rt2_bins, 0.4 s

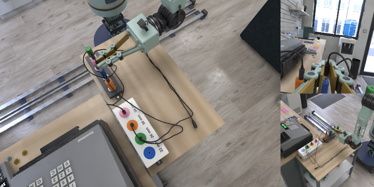R 658 -301 150, 1 -99 -13, -100 -1 0, 12. Camera 1031 -327 705, -30 14 -94, 54 84 -4

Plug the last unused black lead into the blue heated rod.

0 129 127 116 128 128 128 255
